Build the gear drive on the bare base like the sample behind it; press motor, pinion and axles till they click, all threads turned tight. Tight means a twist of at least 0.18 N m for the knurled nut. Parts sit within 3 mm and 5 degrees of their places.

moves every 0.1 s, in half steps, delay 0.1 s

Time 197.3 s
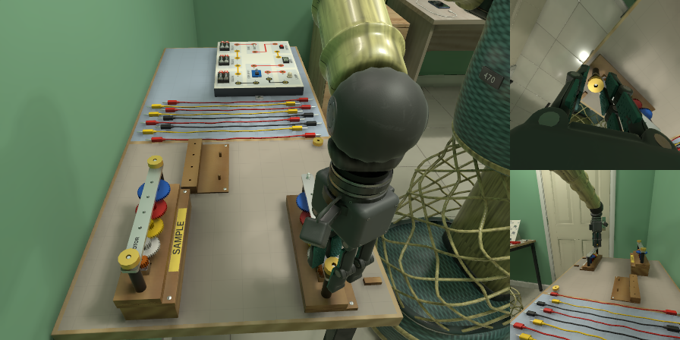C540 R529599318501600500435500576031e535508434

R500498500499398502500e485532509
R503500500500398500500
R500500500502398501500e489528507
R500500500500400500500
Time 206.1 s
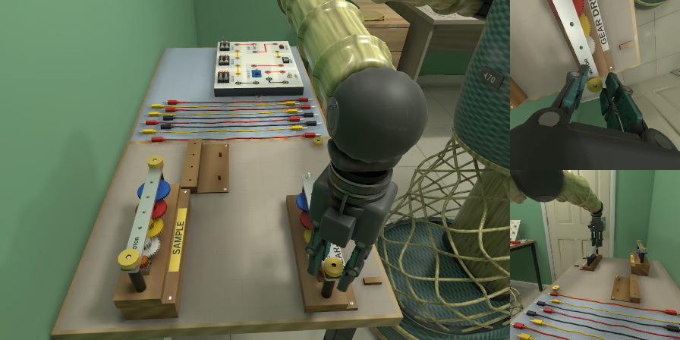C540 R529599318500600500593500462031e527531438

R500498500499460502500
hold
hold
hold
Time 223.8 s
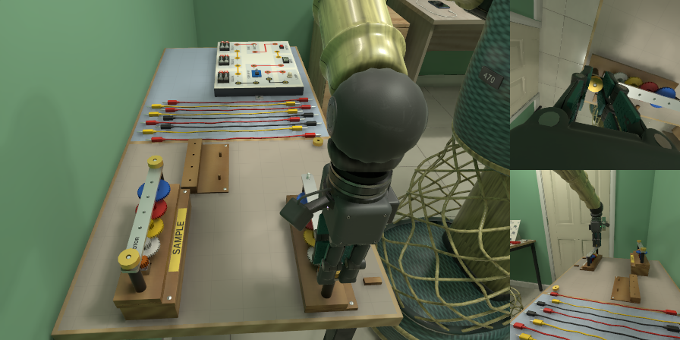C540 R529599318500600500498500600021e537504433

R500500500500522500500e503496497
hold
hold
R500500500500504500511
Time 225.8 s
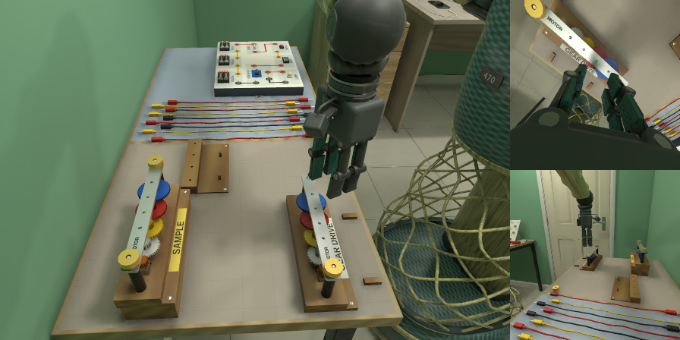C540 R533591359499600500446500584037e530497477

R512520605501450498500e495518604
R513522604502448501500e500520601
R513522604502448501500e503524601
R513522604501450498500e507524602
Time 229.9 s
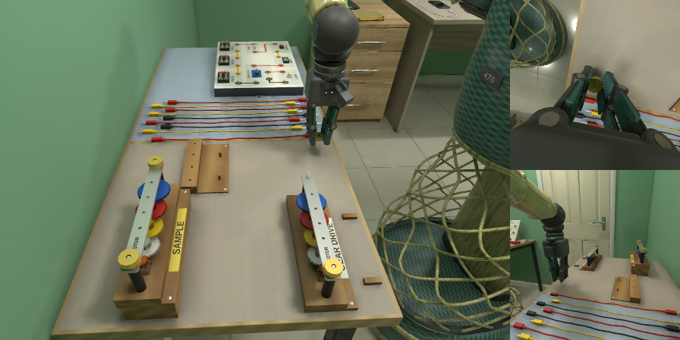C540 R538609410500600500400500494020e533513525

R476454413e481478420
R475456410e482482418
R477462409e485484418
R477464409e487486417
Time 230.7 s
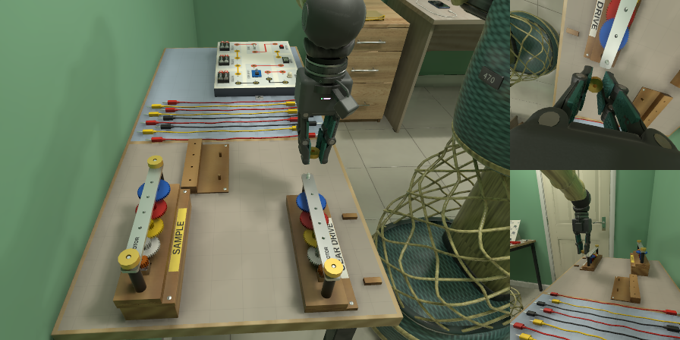C540 R527593372500600500400500494020e527507489

R491504464e497504466
R494508482e497506482
R498508493e498506493
hold
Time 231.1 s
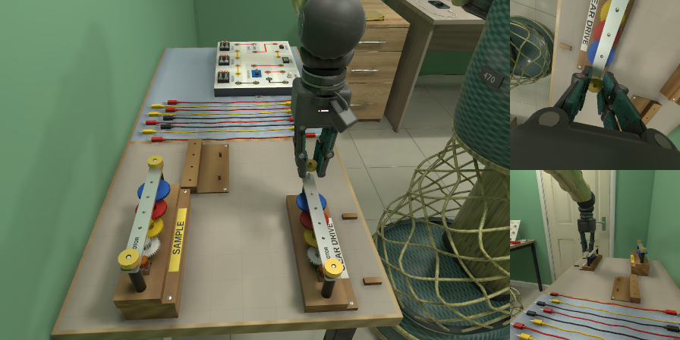C540 R526595367500600500400500494020e526508484

R502502501
hold
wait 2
R500504500500502500500
R500510500
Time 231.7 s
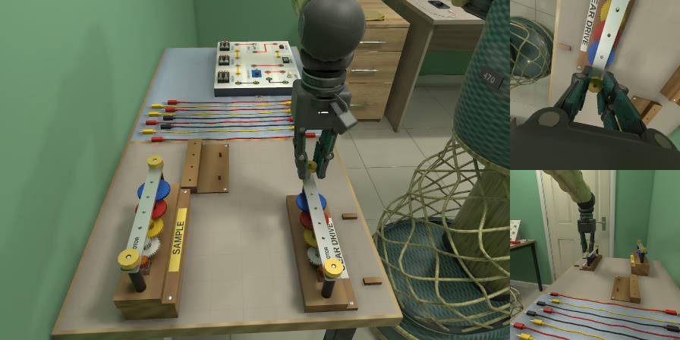C540 R526595367500600500400500494020e526508484

R500510500
R500508500
R502506501
R502504501
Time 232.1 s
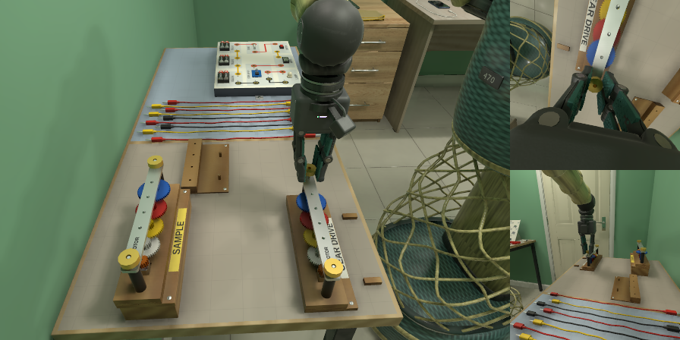C540 R526597367500600500400500495020e526509484

R500504500
hold
hold
hold
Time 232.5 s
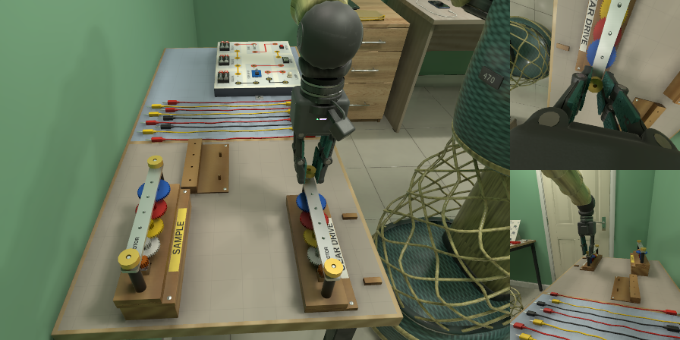C540 R526598367500600500400500495020e526509484

R501498498500456500506e495516503
R501498498500412500500e491530505
R499500502502398501500e492528504
R500500500502400501500e493524505
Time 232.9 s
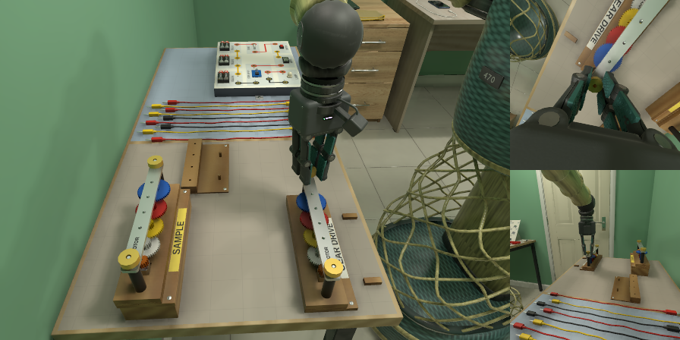C540 R526598367500600500416500445020e524514485

R500500500500400500500e493526505
R500500500500400500500e493526505
R500500500500400500500e495522503
R500500500500402500500e495522503
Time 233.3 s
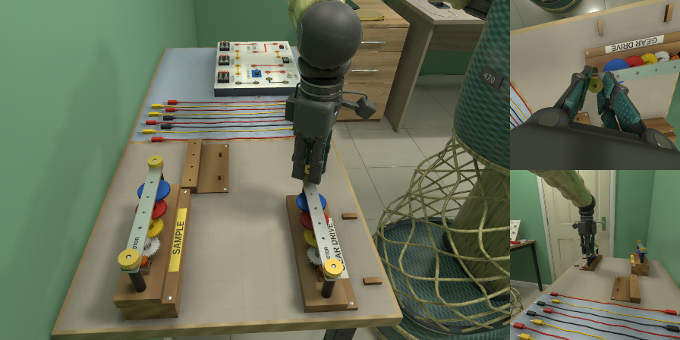C540 R526598367500600500477500403020e523519486

R500500500499402502500e495524503
R500500500499402502500e496520502
R500502500500436500500
R500508500500492500500
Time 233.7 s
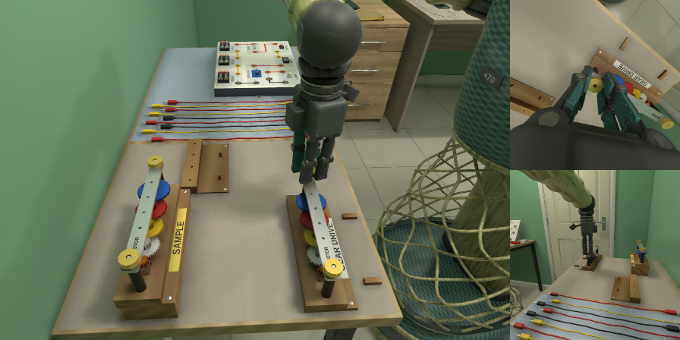C540 R526598367500600500541500409020e522523487

R500508500500544500500e501496496
R500504500500580500500e503490497
R500500500500596500500e504482495
R498500499500602500500e505476494
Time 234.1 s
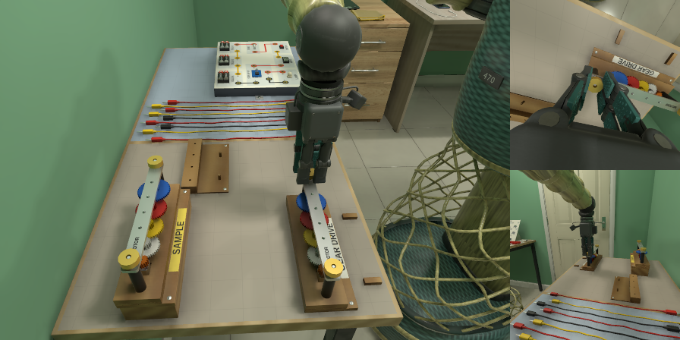C540 R526599367500600500491500400021e522521486

R500500500500604500500e505478494
R500500500500602500500
R500500500500602500500e506476492
R500500500500602500500
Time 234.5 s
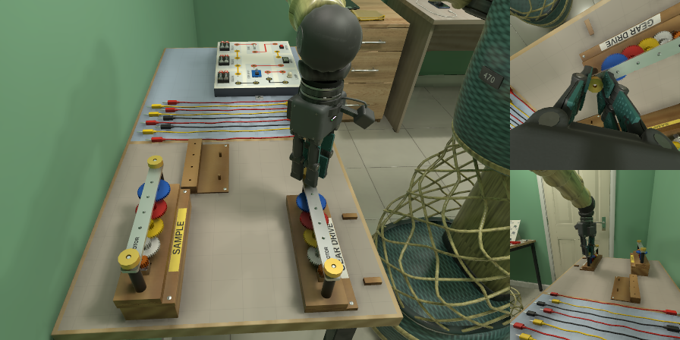C540 R526599367500600500424500435021e524515485

R500500500501602498500e506476492
R500500500501602498500
R500500500500600500500e508474494
R500500500500600500500
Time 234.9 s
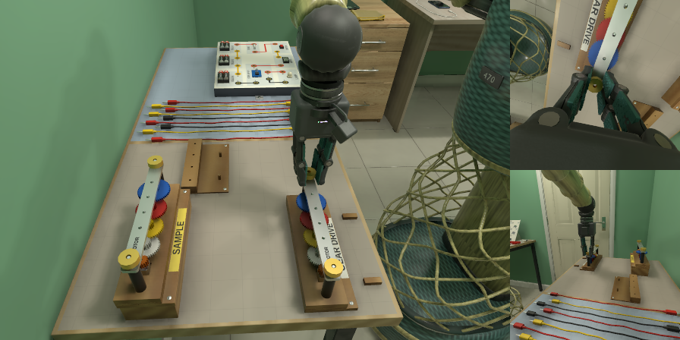C540 R526599367500600500400500507021e525509484

R500500500500602500500e509472492
R500500500500602500500
R501500498500602500500e512470489
R501500498501602498500
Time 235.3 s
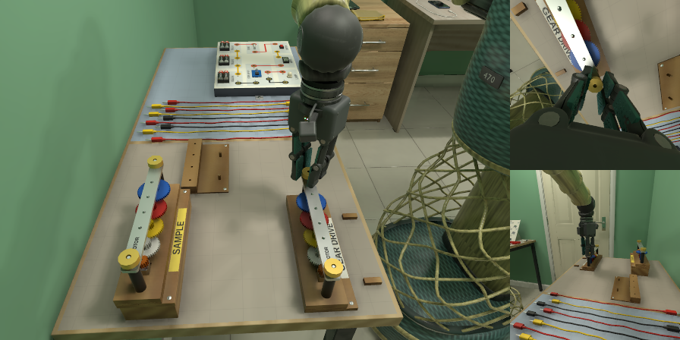C540 R526599367499600500434500575021e528503481

R501500498498602499500e513468487
R501500498500600500500
R501500498500600500500e515464484
R501500498500602500500
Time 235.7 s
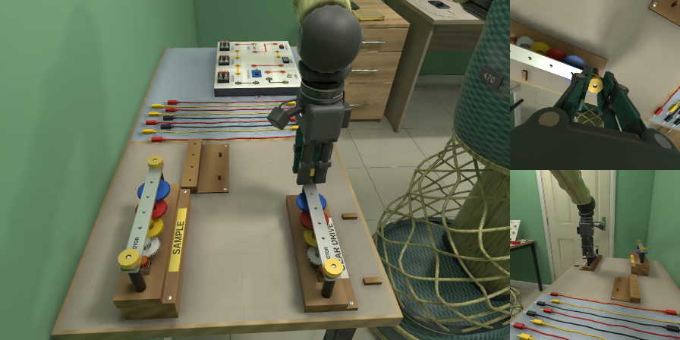C540 R526599367500600500505500600021e531495478

R501500498498602499500e520462482
R501500498498602499500e520464482
R501500498500600500500e523460478
R501500498500600500500
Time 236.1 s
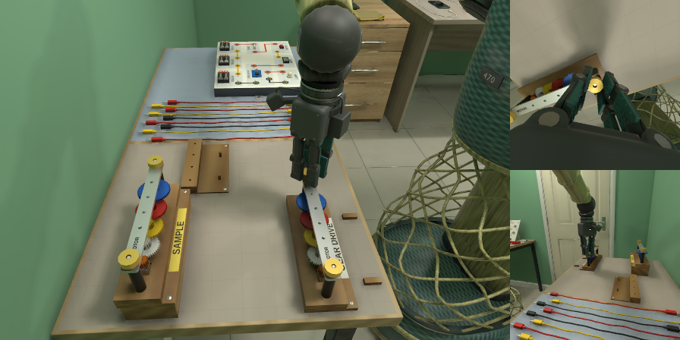C540 R526599367500600500574500567021e536486474

R501500498500578500500e521466478
R501500498500542500510
R501500498500488500500
R501500498500432500500e480532518
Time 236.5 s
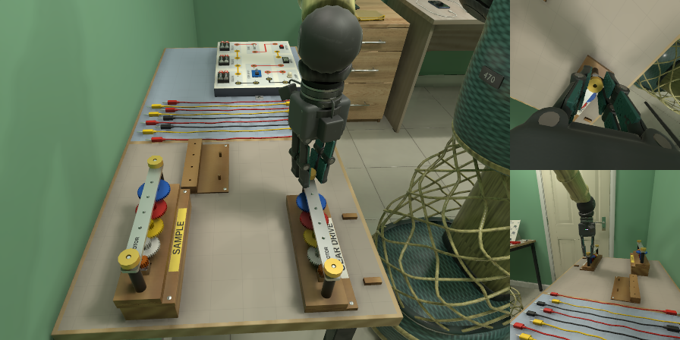C540 R526599367500600500591500542031e538481471

R500500500500402500500e472548528
R499500502500394500500e472550528
R500500500500392500500e475546524
R500500500500392500500e478544521
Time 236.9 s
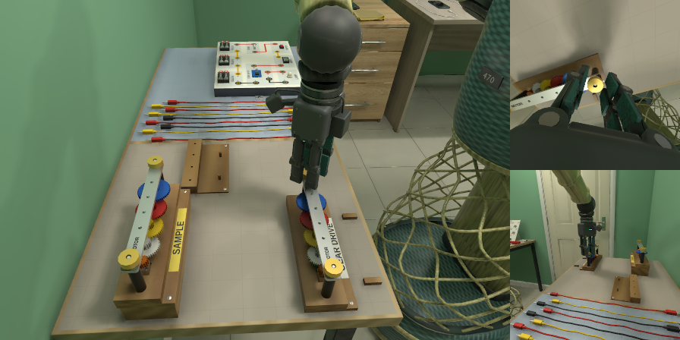C540 R526599367500600500535500594031e533492477

R500500500499392502500e479542519
R500500500499394502500e482540516
R500500500502396501500e484538513
R500500500502396501500e486538511
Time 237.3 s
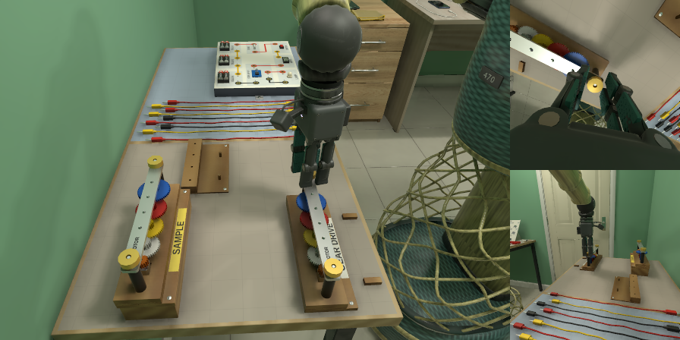C540 R526599367500600500456500590031e528501481

R500500500500398500500
R500500500500400500500e488532511
R501498498499400502500e488534511
R500502500502398501500e490532510
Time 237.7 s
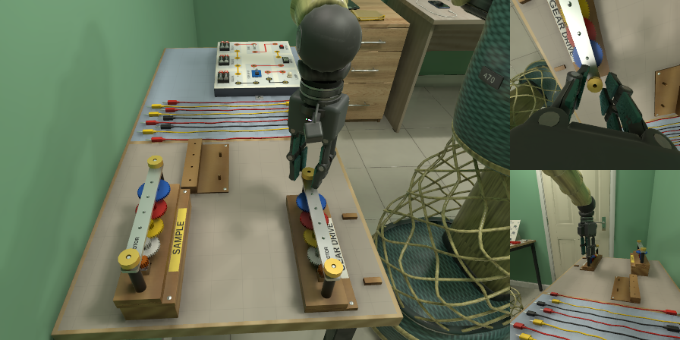C540 R526599367500600500406500533031e526508483

R500500500502398501500
R500500500500398500500e491528508
R500498500500398500500e490532510
R500502500500400500500
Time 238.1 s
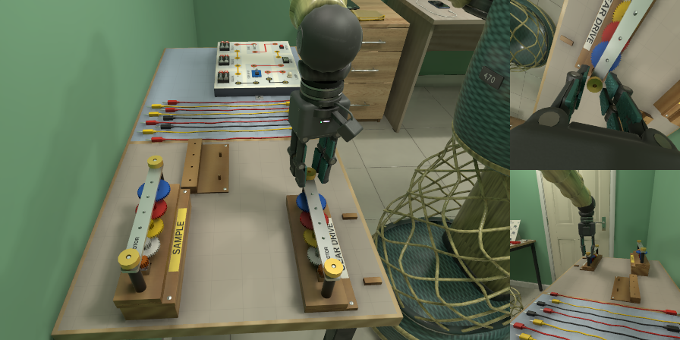C540 R526599367500600500410500456031e524514485

R501500498499400502500e495524503
R501500498499398502500e494528508
R500500500500398500500e493528505
R499500502502398501500
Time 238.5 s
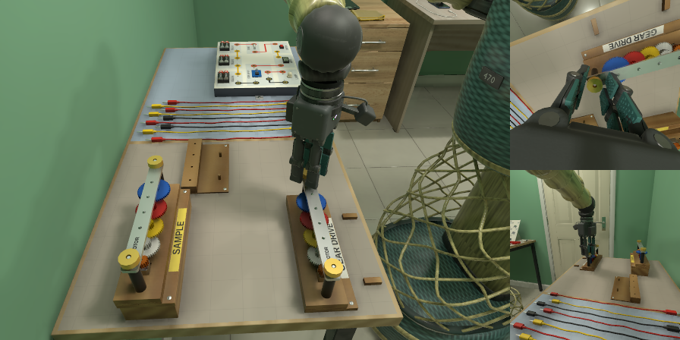C540 R526599367500600500466500406031e523520486

R500500500502398501500e496520502
R501498498500398500500
R500500500500398500500e495524506
R500500500500398500500
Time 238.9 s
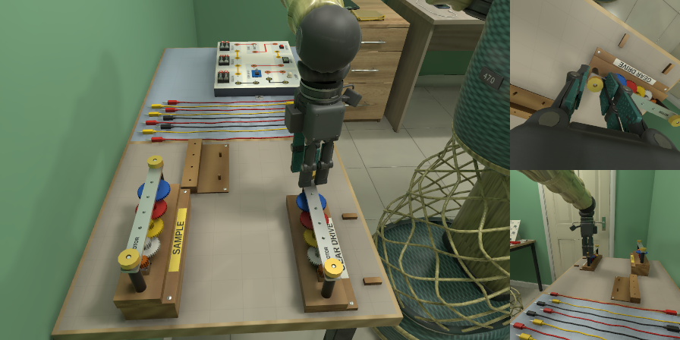C540 R526599367500600500542500409031e522524486

R500502500500400500500e496520502
R500500500499400502500e496522505
R502500501499398502500e497518503
R502500501500424500500
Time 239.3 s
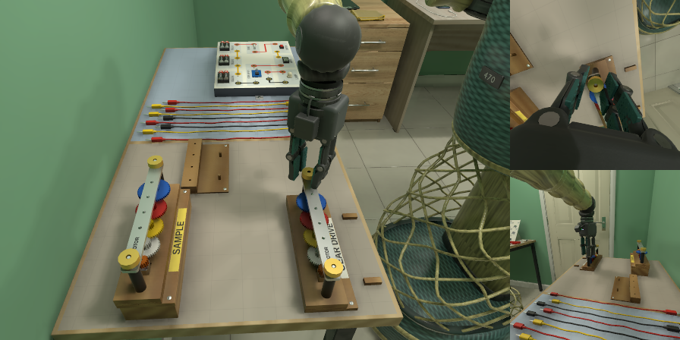C540 R526599367500600500594500465031e521528487

R501500498500466500500
hold
hold
R500498500500508500487
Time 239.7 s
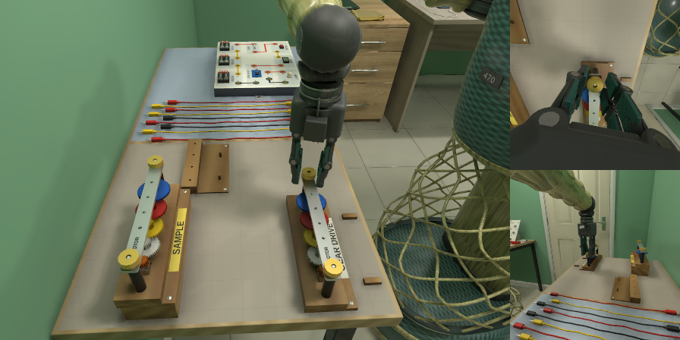C540 R526599367500600500598500479031e521528487

R500498500500544500500e501494498
R500500500500580500500e501492498
R500500500500596500500e503486497
R500500500501600498500e503484497
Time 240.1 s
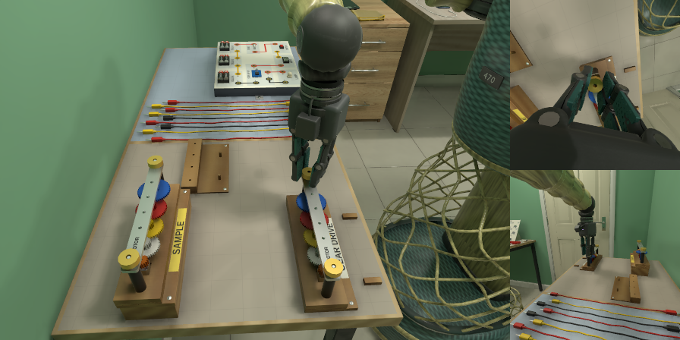C540 R526599367500600500575500434021e521526487

R500500500501600498496e503484497
R500500500500602500500e504480498
R500500500500602500500e504480498
R500500500500600500500e504482495
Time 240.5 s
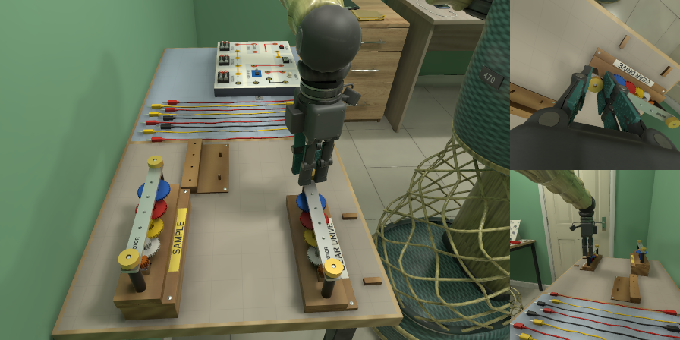C540 R526599367500600500508500400021e522522486

R500500500500582500500
R500500500500556500500
R500500500500538500500e501494498
R500500500500534500500
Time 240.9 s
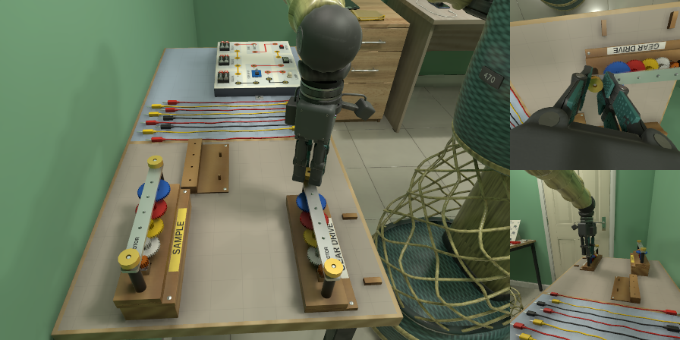C540 R526599367500600500461500408021e523519486

R500500500500534500500
R500500500500534500500e501496498
R500500500500546500500
R500500500500572500500e504484495
